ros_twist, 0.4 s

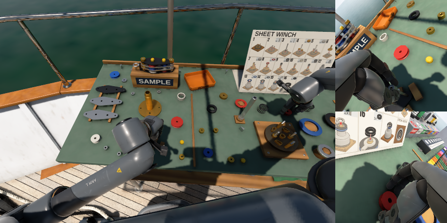R 451 -665 19, 0 0 -100, 19 -98 0, 47, tips 17 15 123, 26 78 125, 6 78 124, -13 40 67. L 392 -13 78, 0 3 -100, -87 50 2, 6, tips 17 -34 123, 24 -56 125, 6 -58 124, -14 -42 56. Base. Head -10 54. Camera 122 -13 610, 58 -10 -81, -17 -99 0

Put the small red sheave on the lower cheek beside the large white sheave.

right_twist: {linear: {x: 0.000, y: 0.000, z: 0.000}, angular: {x: 0.00, y: 0.00, z: 0.00}}
right_gripper: {position: 0.036}
right_thumb: {thumb_x: 0.000, thumb_y: 0.013, thumb_z: 0.000}
right_index: {index_x: 0.001, index_y: -0.013, index_z: 0.000}
right_middle: {middle_x: 0.000, middle_y: -0.013, middle_z: 0.000}
right_ring: {ring_x: 0.000, ring_y: 0.000, ring_z: 0.000}
left_twist: {linear: {x: -0.003, y: 0.001, z: -0.060}, angular: {x: 0.00, y: 0.00, z: 0.00}}
left_gripper: {position: 0.000}
left_thumb: {thumb_x: 0.000, thumb_y: 0.000, thumb_z: 0.000}
left_index: {index_x: 0.000, index_y: 0.000, index_z: 0.000}
left_middle: {middle_x: 0.000, middle_y: 0.000, middle_z: 0.000}
left_ring: {ring_x: 0.000, ring_y: 0.000, ring_z: 0.000}
cmd_vel: {linear: {x: 0.000, y: 0.000}, angular: {z: 0.000}}
head: {pan: 0.00, tilt: 0.00}
